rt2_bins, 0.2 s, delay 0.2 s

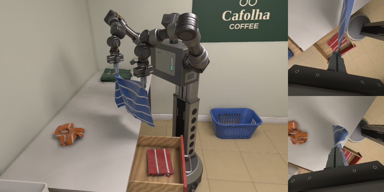R 434 -179 1224, 0 0 -100, -100 0 0, 2. L 432 161 1225, 0 0 -100, -100 0 0, 2. Base. Camera 1045 1067 1723, -50 -74 -46, -82 58 -4

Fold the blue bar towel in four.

0 128 128 128 128 128 128 255 128 128 128 128 128 128 252 121 128 122
